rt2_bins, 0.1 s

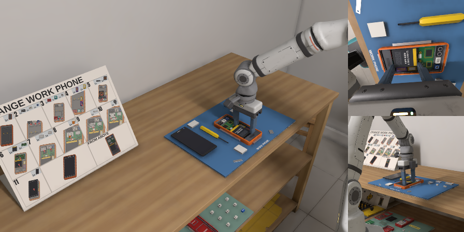R 547 -47 32, -6 -7 -100, 95 -30 -4, 62. Camera 306 948 775, 39 -72 -58, -88 -47 0

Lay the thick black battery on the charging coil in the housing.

0 128 128 128 128 128 128 116
